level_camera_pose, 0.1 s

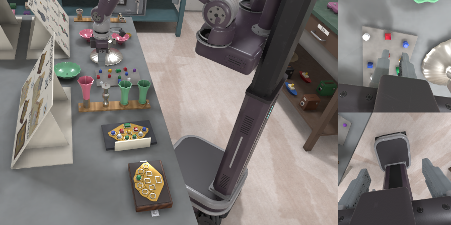R 132 572 1422, 0 100 0, 53 0 85, 94. L -188 823 1228, 0 100 -1, -22 1 97, 21. Base. Camera 906, 9 66 75, 99 -13 0
R533643605500600500553500585094 L453706557500600499478501597021 B500500500

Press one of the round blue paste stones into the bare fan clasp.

L451713562500600500478500597021
